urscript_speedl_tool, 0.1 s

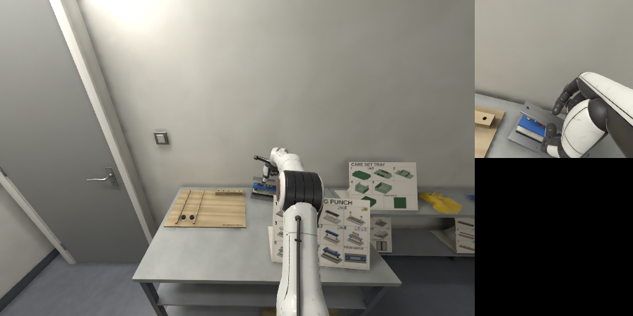R 174 608 859, -21 98 6, 26 0 97, 10, tips 26 44 155, 26 86 157, 9 64 89, -15 61 80, -31 59 73. Base. Camera 756, 0 46 89, 100 0 0

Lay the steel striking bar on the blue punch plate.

speedl(in_tool([-0.002, 0.004, 0.003, 0.00, 0.00, 0.00]), a=5)
rq_move(255)
set_thumb([0.000, 0.000, 0.000])
set_index([0.000, 0.000, 0.000])
set_middle([0.000, 0.000, 0.000])
set_ring([0.000, 0.000, 0.000])
set_little([0.000, 0.000, 0.000])
set_base([-0.027, -0.089, 0.00])
